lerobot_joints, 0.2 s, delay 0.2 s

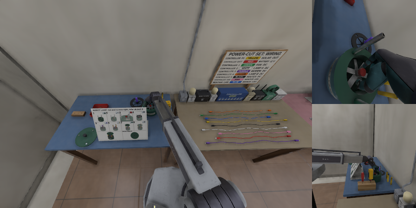R joints -34 79 177 9 -49 -37, 648 425 86, 11 -19 -98, 46 88 -12, 21, tips 15 19 122, 15 76 123, 7 35 84, -9 31 78, -18 32 70. Torso joints 717. Base. Camera 28 192 893, 62 17 -77, 27 -96 0
{"j1.pos": -33.5, "j2.pos": 79.5, "j3.pos": 176.8, "j4.pos": 9.0, "j5.pos": -48.6, "j6.pos": -37.2, "grip.pos": 23, "thumb_x.pos": 14.5, "thumb_y.pos": 19.0, "thumb_z.pos": 122.2, "index_x.pos": 15.3, "index_y.pos": 75.8, "index_z.pos": 122.8, "middle_x.pos": 6.8, "middle_y.pos": 35.2, "middle_z.pos": 84.3, "ring_x.pos": -8.8, "ring_y.pos": 31.4, "ring_z.pos": 78.4, "little_x.pos": -18.2, "little_y.pos": 32.3, "little_z.pos": 70.0, "t1.pos": 716.7, "forward.pos": 0.0, "left.pos": 0.0, "turn_left.pos": 0.0}

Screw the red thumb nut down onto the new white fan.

{"j1.pos": -28.6, "j2.pos": 80.2, "j3.pos": 229.1, "j4.pos": 31.7, "j5.pos": -70.2, "j6.pos": -94.9, "grip.pos": 23, "thumb_x.pos": 14.7, "thumb_y.pos": 18.8, "thumb_z.pos": 122.2, "index_x.pos": 15.0, "index_y.pos": 76.3, "index_z.pos": 122.7, "middle_x.pos": 5.8, "middle_y.pos": 36.0, "middle_z.pos": 86.4, "ring_x.pos": -8.4, "ring_y.pos": 31.5, "ring_z.pos": 78.0, "little_x.pos": -17.9, "little_y.pos": 32.9, "little_z.pos": 71.0, "t1.pos": 716.7, "forward.pos": 0.0, "left.pos": -0.1, "turn_left.pos": 0.0}
